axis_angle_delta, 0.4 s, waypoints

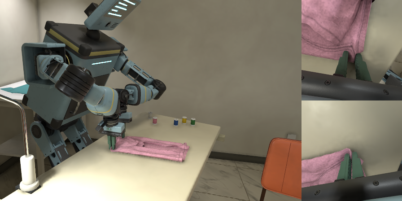R 308 -134 777, -2 12 -99, -99 -16 0, 5. L 278 -2 776, 11 -13 -99, -98 -16 -9, 17. Base. Camera 857 -1044 1303, -36 89 -27, 92 39 5

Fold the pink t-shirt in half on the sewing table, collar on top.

right position: 0.0 -0.1 -0.3; rotation: -0.59 0.74 -0.32 0.2; gripper: 0.6
left position: 0.4 0.1 -0.2; rotation: -0.35 0.93 -0.07 0.3; gripper: 1.2
